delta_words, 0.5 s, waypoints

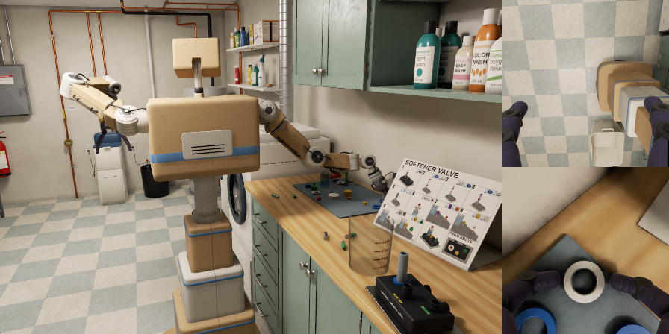R 635 632 1608, 47 84 -27, -50 0 -87, 48, tips 0 -33 131, 0 32 131. L -664 366 1755, 0 100 0, 96 0 29, 126, tips 0 75 146, 0 -74 147. Base. Camera 642, -1 26 97, 100 2 0

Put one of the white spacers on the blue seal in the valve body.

R down 1 tipaway 0 close 9t500504500i500495500 L left 1 near 1 tipaway 0 B500500500
